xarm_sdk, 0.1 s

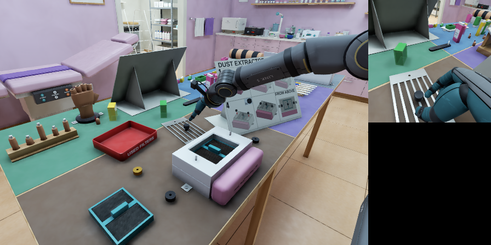R 704 -6 87, 41 38 -83, 52 -85 -14, 11, tips 13 23 104, 13 56 105, 5 37 62. Base. Camera 254 505 428, 61 -63 -47, -71 -70 2
arm.set_servo_cartesian([704.3, -5.6, 87.0, -170.7, -33.0, 26.2])
arm.set_gripper_position(111)
arm.move_thumb(13.2, 23.3, 104.4)
arm.move_index(13.1, 56.1, 105.1)
arm.move_middle(5.1, 36.8, 61.7)
base.move(0.0, 0.0, 0.0)

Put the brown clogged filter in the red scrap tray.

arm.set_servo_cartesian([630.1, 27.9, 117.2, -168.9, -29.8, 7.8])
arm.set_gripper_position(62)
arm.move_thumb(13.2, 28.3, 103.4)
arm.move_index(13.1, 51.1, 104.1)
arm.move_middle(5.1, 36.7, 60.7)
